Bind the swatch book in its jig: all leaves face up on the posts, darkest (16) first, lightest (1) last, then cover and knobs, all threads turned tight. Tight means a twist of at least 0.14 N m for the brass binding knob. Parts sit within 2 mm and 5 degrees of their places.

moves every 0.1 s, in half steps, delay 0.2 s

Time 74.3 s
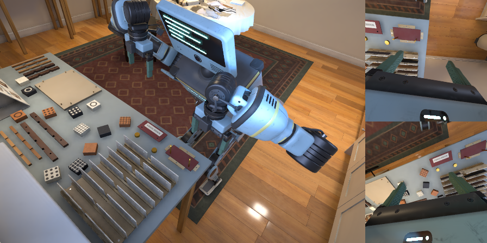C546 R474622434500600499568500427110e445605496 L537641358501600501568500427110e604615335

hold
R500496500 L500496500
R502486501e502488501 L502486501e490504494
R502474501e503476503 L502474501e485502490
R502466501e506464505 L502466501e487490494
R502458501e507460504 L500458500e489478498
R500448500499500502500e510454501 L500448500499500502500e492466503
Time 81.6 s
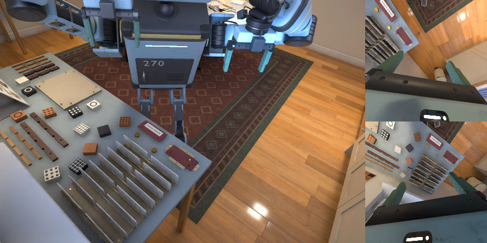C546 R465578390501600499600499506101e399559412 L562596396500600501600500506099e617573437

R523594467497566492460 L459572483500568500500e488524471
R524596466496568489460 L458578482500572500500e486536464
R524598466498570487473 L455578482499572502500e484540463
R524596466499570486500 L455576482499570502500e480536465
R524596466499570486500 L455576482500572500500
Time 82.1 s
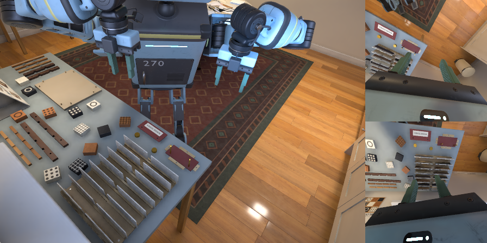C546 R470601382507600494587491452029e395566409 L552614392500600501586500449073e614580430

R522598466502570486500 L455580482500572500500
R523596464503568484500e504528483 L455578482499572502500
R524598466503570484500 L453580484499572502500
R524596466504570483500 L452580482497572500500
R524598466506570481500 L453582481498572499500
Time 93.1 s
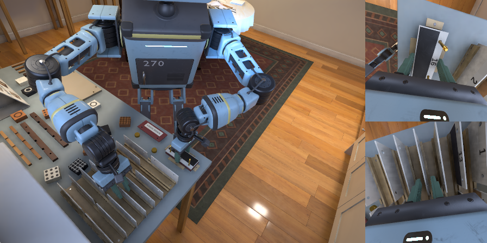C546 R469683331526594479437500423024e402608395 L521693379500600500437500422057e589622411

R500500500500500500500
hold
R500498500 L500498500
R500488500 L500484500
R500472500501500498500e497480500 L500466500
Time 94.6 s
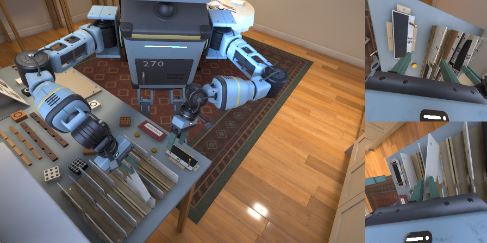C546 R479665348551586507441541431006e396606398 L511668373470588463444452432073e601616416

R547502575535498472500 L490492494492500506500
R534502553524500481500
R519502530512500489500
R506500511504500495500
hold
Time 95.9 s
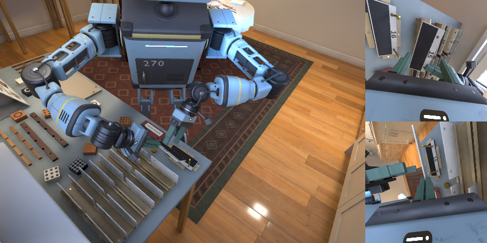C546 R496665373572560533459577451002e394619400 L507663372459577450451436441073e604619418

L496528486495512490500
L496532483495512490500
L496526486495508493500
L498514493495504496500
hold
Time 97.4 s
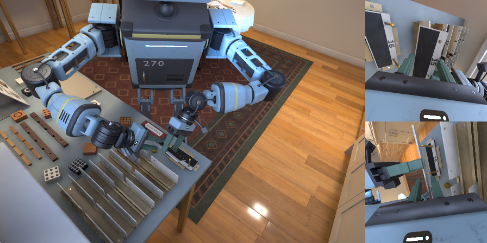C546 R496665373572561533459577451024e394618400 L506670368460577450441437450057e601621417

R474486488499500502500 L513508509515498489500
R446486474491500508500 L524514515527494481500
R416492462483500514500 L534518524538490474500
R393506453473500522500 L541518530545488470500
R380520447467500529500e457464526 L541520532547490467500
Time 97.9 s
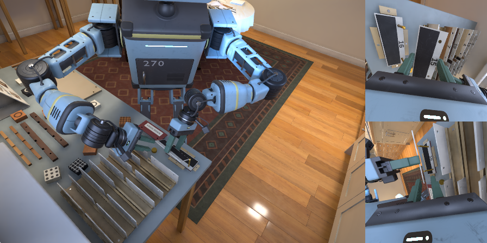C546 R487663369570565530456572447024e391616401 L510672371470587461437452439057e600618415

R375526443463500531500e457466529 L539520531543490468500
R374524441463498531500e458476530 L534520524536492473500
R372524443463498531500e461482533 L523520517526494482500
R372522440463500531500e463482534 L512518510515496489500
R380520444464500530500 L505512504
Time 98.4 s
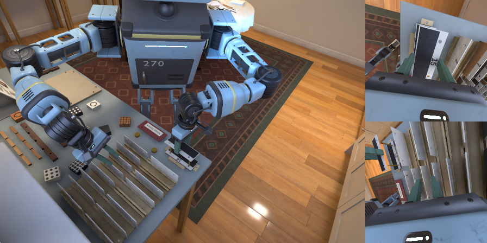C546 R454668354549587506441538429024e379609409 L520678378497600496436495423057e593613411

R391522451468500528500 L502512501
R423512463476500522500
R453508478485500514500
R478502489
hold
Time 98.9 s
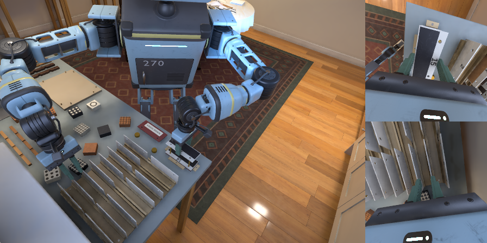C546 R426673342528594480436503423024e371606417 L521680379501600500437500422057e590614410

hold
hold
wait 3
R501508498
R500520497497500500500
R498534499 L500504500
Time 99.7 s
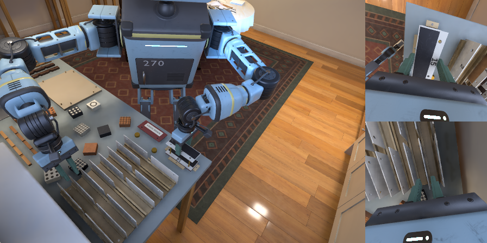C546 R425673341527594479436501423024e371606417 L521680379500600500437500422057e590614410

R498544499500500500500 L500512500
R500540500 L500524500
R500532500 L500534500
R500518500 L500544500
L500548500e494520500
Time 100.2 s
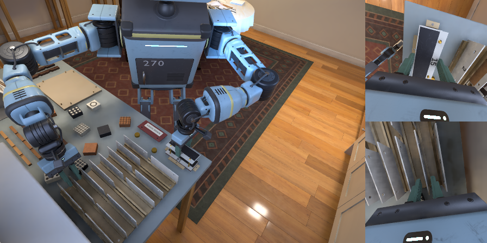C546 R425682340526594478436500423024e371610416 L521684379500600500437500422057e590615410

L500538500e497512500
Re500492500 L500524500
hold
R500500500500500500476 L500502500500500500516
R500502500
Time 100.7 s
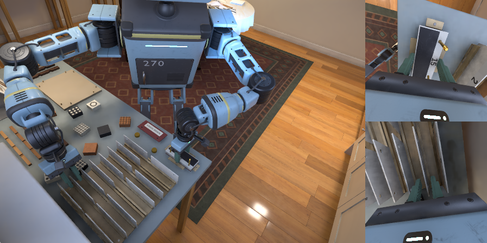C546 R424684340526594478436500423024e372610416 L521693379501600500437500422057e589620410

L500500500
hold
R500498500 L500498500
R502488501 L500486500
R502472501501500498500 L500468500
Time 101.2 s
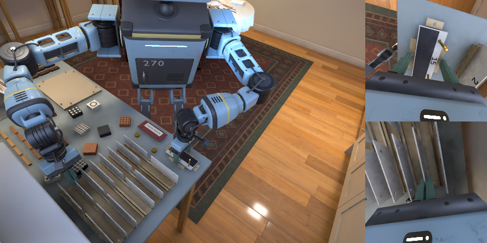C546 R424684340526594478436500423002e372610416 L521693379501600500437500423073e589620410

R503448503507500495500 L498444499497500503500
R506428505511500491500 L494428498492500506500
R519426511516500487500 L482430493481500516500
R538438520520500483500 L472438486469500526500
R568466532524500481500 L464448480461502533500
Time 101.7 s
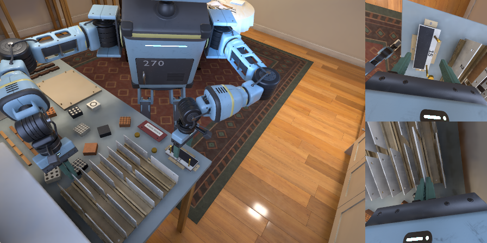C546 R426671341531594483436507423002e371607416 L520680378497600495437494423073e591615411

R590486540524500481500e522500477 L461452477457502537500
R601500545525500480500e525504477 L462456480457502537500
R604500548524500478500e527510475 L465456483460500534500
R603502549524500478500 L475468489472500523500
R603504549525500480500 L485482493483500514500
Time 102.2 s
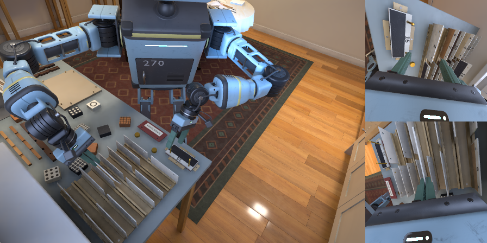C546 R447665351547588504440535428002e376606412 L510666373467585460445448434073e602615416

R604500545524500481500 L494490495491500508500
R604502548524500481500
R604500548524500478500e535524478 L500500500
R603498546524502478500 Le500492497
R590500540521502481500
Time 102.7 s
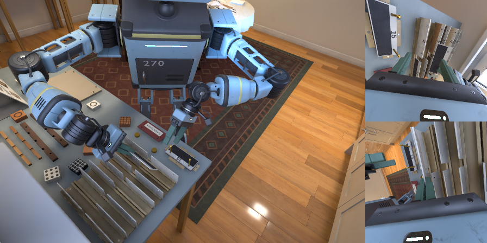C546 R476665364563575523449561439002e385611405 L508662372459576450451435441073e604618418

R575498533516500485500
R547500522512500489500
R525500511
R507500504
hold
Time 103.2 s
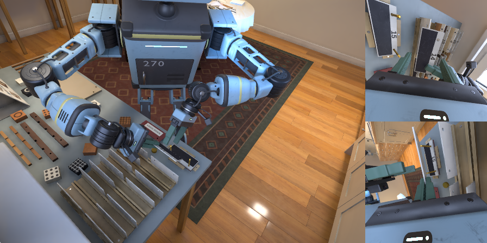C546 R495665373572561533458576450002e394618400 L508663372459576451451436441073e604617418

hold
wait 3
R500500500501500498500
hold
hold
L494508495
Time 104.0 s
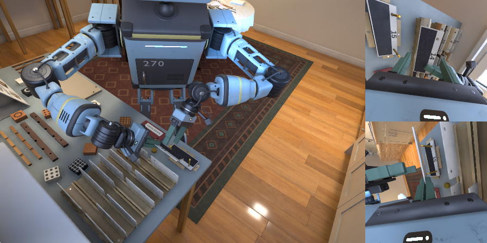C546 R496665373572560533459577451002e394619400 L507663372459577451451436441073e604617418

L491518489
L486526485500500497500
L483526483
L488520487
L495510493500500500480
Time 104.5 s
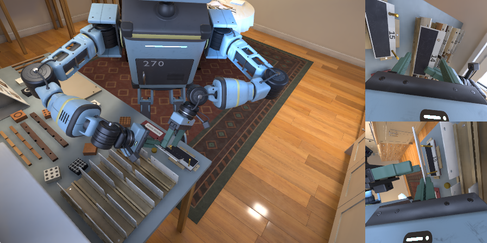C546 R496665373572560533459577451002e394619400 L506666370459577451451436441073e602619417

L500504497
hold
hold
hold
hold
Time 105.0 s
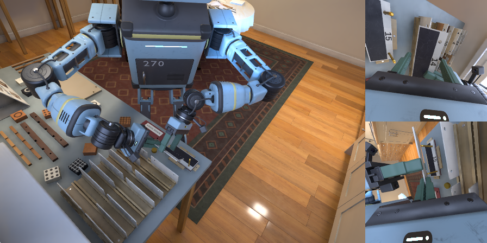C546 R496665373573560534459577451002e394619400 L504669368460577451450436441073e600620416

hold
hold
R500500500500500500522
L500500500500500500494
hold
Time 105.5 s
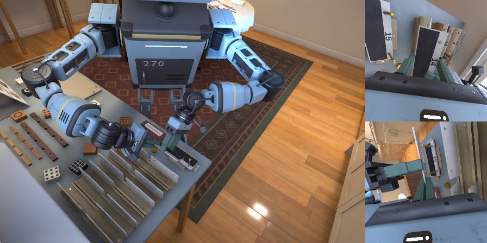C546 R496665373573560534459577451002e394619400 L504669368460577451450436441057e600620416

hold
R498498499 L502500501501500498500
R490492494499500502500 L506504505507500495500
R477486483497500503500 L515508510513500488500
R459488459489500509500 L530516518527498478500
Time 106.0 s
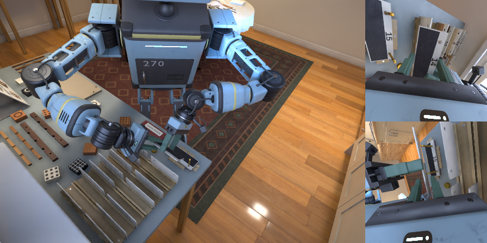C546 R495665373572560534459577451024e394619400 L504669368460578451450437440057e600620416

R443494435481500516500 L542520525537498469500
R432510410472500523500 L548522530543500466500
R428524391463500531500e518464489 L549522532546500465500
R427528382460500534500e526466485 L546524529543500466500
R426526381457500534500e527474484 L539522525535500472500
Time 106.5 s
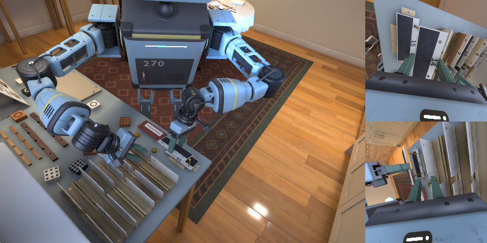C546 R479665353560578519447556437024e394611399 L515674375485597482438476425057e595612412

R424530379457500534500e531484485 L525522517521498481500
R426522381457500534500 L512518508511498491500
R437520396463500531500 L505514504505500497500
R450520417471500525500
R469510447481500516500
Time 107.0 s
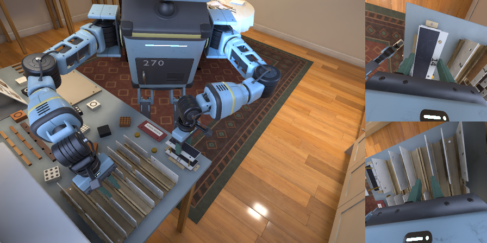C546 R461671324536593489437516424024e401607396 L521679379500600500437500422057e591612410

R484504476491500508500 L500500500
R497502492
hold
hold
hold
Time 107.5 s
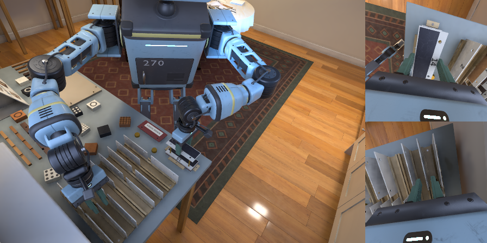C546 R455673315527594479436501423024e406608394 L521680379500600501437501422057e591612410

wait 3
R502508501
R502518501499500502500 L500502500
R502534501 L498506499
R502544501500498500500 L500512497
R500540500 L501524498
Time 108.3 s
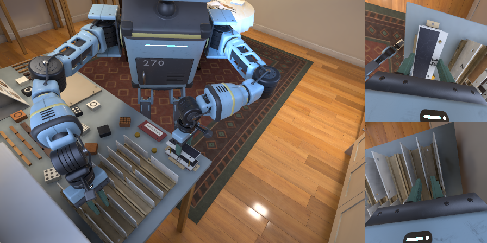C546 R456676315526594478436500423024e406608394 L522680379500600501437500422057e591613410

R500528500 L500536500
R502514501 L500544500
R500504500 L500544500
L500534500
R500500500500500500476 L500522500500500500516
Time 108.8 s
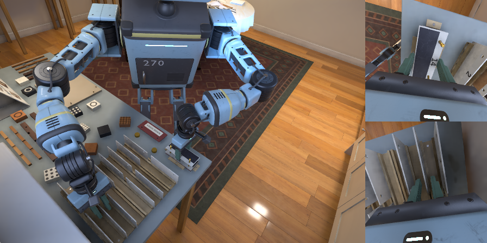C546 R456684315526594478437500423024e407613394 L522689379500600501437501422057e590617410

hold
L500502500
hold
R500498500 L500498500
R500488500 L500484500
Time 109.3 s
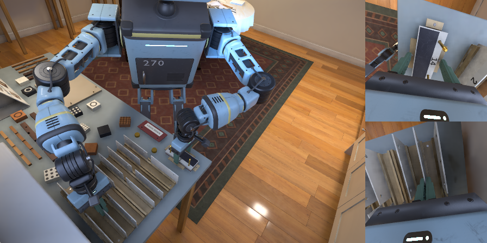C546 R456684315526594478437500423002e407613394 L522693379500600501437501422073e589620410

R500474500501500498500 L500466500
R502448501507500495500 L496444499495500503500
R505428507511500491500 L490428497489500509500e520460501
R514426520517500486500 L481428492479500519500
R526440538523500483500 L471440485467502527500
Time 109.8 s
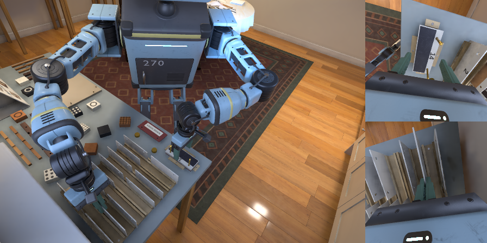C546 R456675315529594481437504423002e407611394 L521684379498600498437497422073e590617411

R543462561525500480500e482482508 L462448480458502533500
R556488582527500478500e472496511 L460452479456500536500
R562500593527502478500 L462456480459500536500
R565502596528502477500 L466460484463502531500
R565502596528500477500 L475470489473500522500
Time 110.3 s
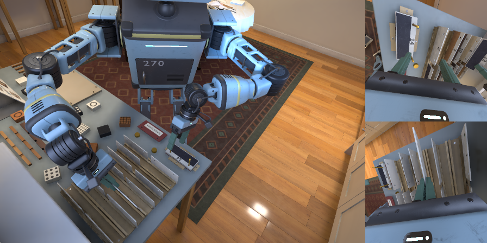C546 R466665330545589501440531427002e402606395 L512668374471589465443455431073e600612415

R565502596528500477500 L487484494485500514500
R567504597528500477500 L494494498
R567502594528500477500 L500498500499500502500
R562502590527500478500
R554500581525500480500
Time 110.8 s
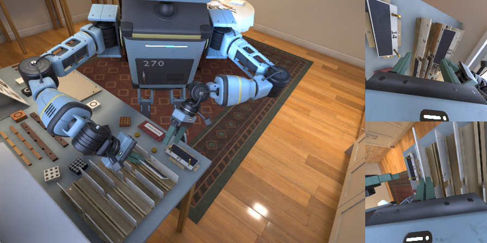C546 R485665357563575522449560439002e396612398 L507663372459577451451436441073e604616418

R540500558519500484500e500520503
R525500535511500491500
R511500515
R503500505501500498500
hold
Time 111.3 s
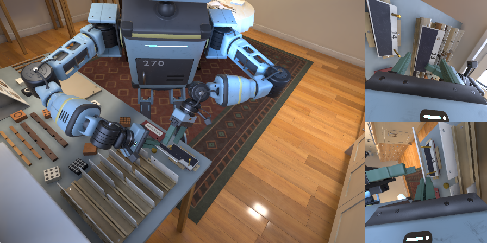C546 R496665373572561533458576450002e395618400 L507663372459577451451436441073e604616418

hold
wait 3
L494508495
L489518488498500499500
L486524483
L486526483
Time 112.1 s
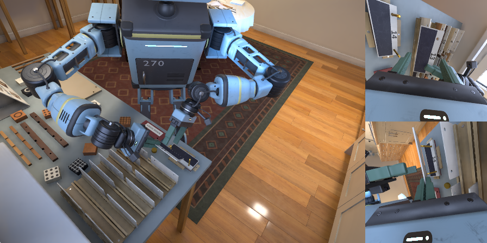C546 R496665373572561533459576451002e394619400 L507663371459577451451436441073e604617418

L489520488
L495510493501500498480
hold
L500500500
hold
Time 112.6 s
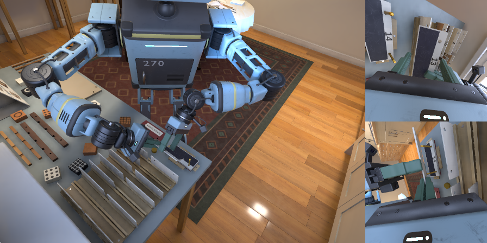C546 R496665373572561533459576451002e394618400 L504669368460577451450437441060e600620416

R500502500500500500522
L500500500500500500494
hold
hold
R497498500
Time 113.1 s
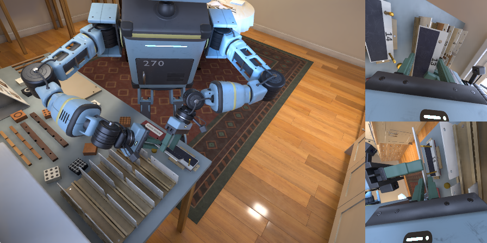C546 R496665373572561533459576451018e394619400 L504669368460577451450437441057e600620416

R490492497 L507504504505500494500
R478486495497498503500 L516510509513500488500
R463488500492498512500 L530516518527498478500
R452494509488496524500 L540520527538498472500
R445508524481492537500 L546522532543500466500
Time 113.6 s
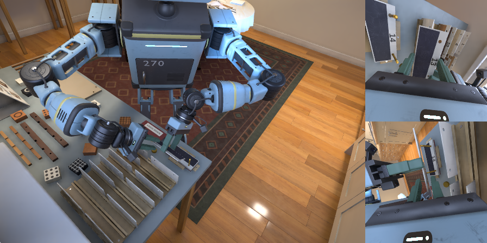C546 R493664372572561533458576450024e393617400 L506670369463581454448442438057e599618415

R443522535474490546500 L551524533545500463500
R442528540471490549500 L546522529543498466500
R445526540473490550500 L537522524535498472500
R444524541471490552500e510440498 L525522517523500483500
R445522540471490549500 L513520509511500491500
